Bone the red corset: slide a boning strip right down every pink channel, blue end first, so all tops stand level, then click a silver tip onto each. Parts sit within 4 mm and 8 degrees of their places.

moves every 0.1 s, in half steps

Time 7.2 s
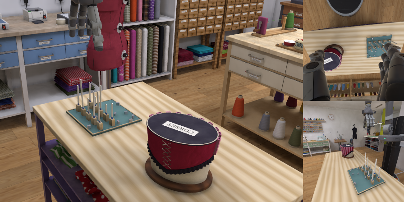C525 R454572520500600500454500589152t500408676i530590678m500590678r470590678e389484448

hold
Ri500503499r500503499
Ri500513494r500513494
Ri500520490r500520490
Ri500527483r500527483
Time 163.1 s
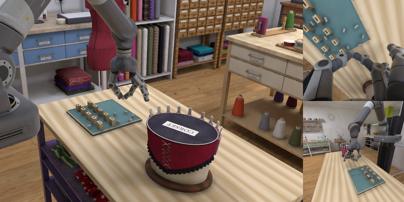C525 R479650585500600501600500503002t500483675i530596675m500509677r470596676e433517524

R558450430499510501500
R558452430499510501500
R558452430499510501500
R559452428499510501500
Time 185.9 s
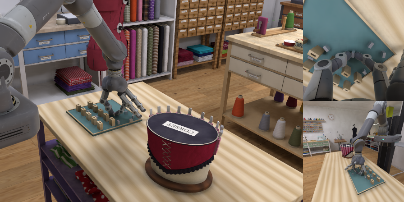C525 R466678599500600500597500475008t500482676i530625657m500513678r470624658e427538542

Rt500506499m500495500
Rt500505498i500499501m500496498
Rt500511496i500495505m500487494r500497502
Rt500517492i500493506m500479488r500494505
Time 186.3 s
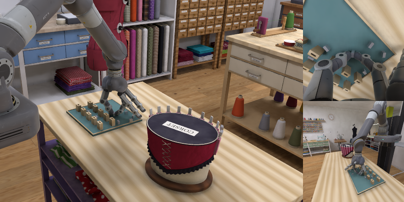C525 R466678599500600500597501475004t500482676i530624658m500510678r470623659e427538541

Rt500519492i500493506m500477488r500491507
R504504499i500492506r500493505
R504492499i500492506r500495503
R504478499i500492506r500499501
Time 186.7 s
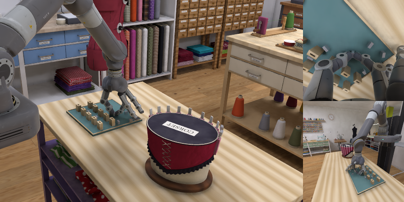C525 R467677599500600500597500475002t500485675i530614666m500510677r470607671e427538541

R503450497i500492505m500477488r500501499
R506432492t500516493i500493505m500476488
R528432471500496500500
R551442449499492501500i500496502
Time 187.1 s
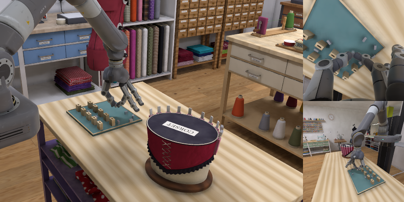C525 R469665596501600501597499476002t500485675i530606671m500510677r470603673e426529537

R564450437499490501500i500501499
R566456433500488503500
R565460431500486503500i500498501r500505497
R567460432500488503500
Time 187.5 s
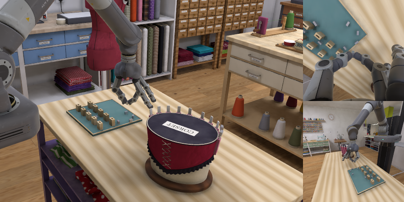C525 R483655582499600501599501485002t500485675i530606671m500510677r470603673e434520526

R567460432499490501500
R566462433499490501500
R566462433500490503500i500498501
R567460432500490503500
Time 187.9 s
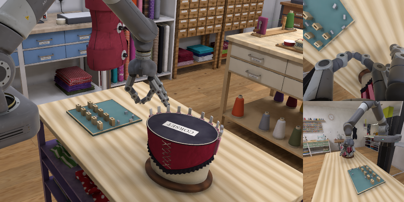C525 R498646567498600501600502493002t500485675i530602674m500510677r470607671e441514516

R567460432499490501500
R566462433499490501500i500498501m500476487
R566462433500490500500
R567462432501490501500
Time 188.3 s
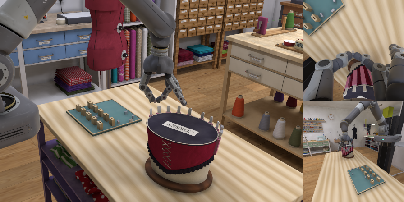C525 R512637552497600501600503501002t500485675i530600674m500510677r470607671e447511506

R567460432500490503500
R567460432499488501500
R567464432499488501500
R569466430500490503500
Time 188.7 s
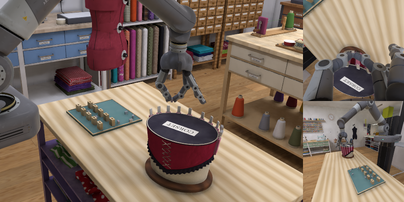C525 R527628536496600501599504510002t500485675i530600675m500510677r470607671e453510498

R569472430500490503500
R569474430499488501500
R570478429500490500500
R572484427500490500500
